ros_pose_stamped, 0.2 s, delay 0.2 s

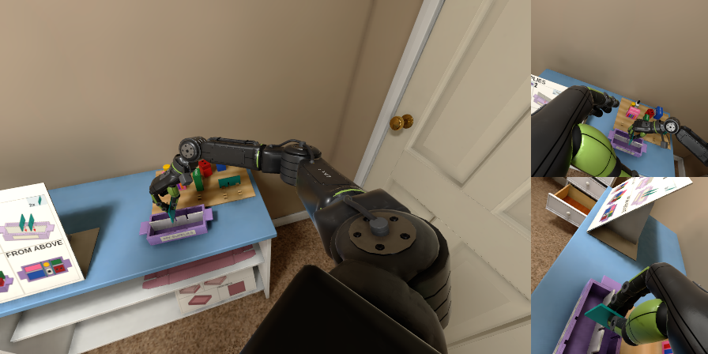R 589 -206 886, -2 10 -99, 63 77 6, 0, tips 15 39 124, 23 53 125, 7 53 125, -11 42 56, -22 42 51. L 441 82 1376, -12 -77 -62, -99 7 11, 96, tips 15 12 123, 21 -106 124, 4 -106 125, -13 -107 122, -28 -104 102. Base. Head -50 43. Camera 77 -64 1417, 47 -57 -68, -77 -64 0
right_pose: {position: {x: 0.5889, y: -0.2058, z: 0.8857}, orientation: {x: -0.335, y: -0.941, z: -0.044, w: 0.027}}
right_gripper: {position: 0.0000}
right_thumb: {thumb_x: 0.0150, thumb_y: 0.0388, thumb_z: 0.1239}
right_index: {index_x: 0.0234, index_y: 0.0527, index_z: 0.1255}
right_middle: {middle_x: 0.0068, middle_y: 0.0532, middle_z: 0.1251}
right_ring: {ring_x: -0.0105, ring_y: 0.0424, ring_z: 0.0561}
right_little: {little_x: -0.0221, little_y: 0.0418, little_z: 0.0511}
left_pose: {position: {x: 0.4407, y: 0.0821, z: 1.3757}, orientation: {x: 0.631, y: -0.642, z: 0.259, w: 0.350}}
left_gripper: {position: 0.0960}
left_thumb: {thumb_x: 0.0150, thumb_y: 0.0120, thumb_z: 0.1231}
left_index: {index_x: 0.0211, index_y: -0.1056, index_z: 0.1242}
left_middle: {middle_x: 0.0040, middle_y: -0.1062, middle_z: 0.1253}
left_ring: {ring_x: -0.0126, ring_y: -0.1069, ring_z: 0.1215}
left_little: {little_x: -0.0281, little_y: -0.1044, little_z: 0.1022}
base: {forward: 0.0000, left: 0.0000, turn_left: 0.000}
head: {pan: -0.878, tilt: 0.743}

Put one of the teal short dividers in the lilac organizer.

right_pose: {position: {x: 0.5893, y: -0.1969, z: 0.8723}, orientation: {x: -0.301, y: -0.952, z: -0.043, w: 0.030}}
right_thumb: {thumb_x: 0.0162, thumb_y: 0.0518, thumb_z: 0.1192}
right_index: {index_x: 0.0217, index_y: 0.0451, index_z: 0.1225}
right_middle: {middle_x: 0.0060, middle_y: 0.0466, middle_z: 0.1220}
right_ring: {ring_x: -0.0102, ring_y: 0.0422, ring_z: 0.0563}
right_little: {little_x: -0.0216, little_y: 0.0414, little_z: 0.0514}
left_pose: {position: {x: 0.4407, y: 0.0824, z: 1.3757}, orientation: {x: 0.631, y: -0.642, z: 0.259, w: 0.350}}
base: {forward: -0.0001, left: 0.0000, turn_left: 0.000}
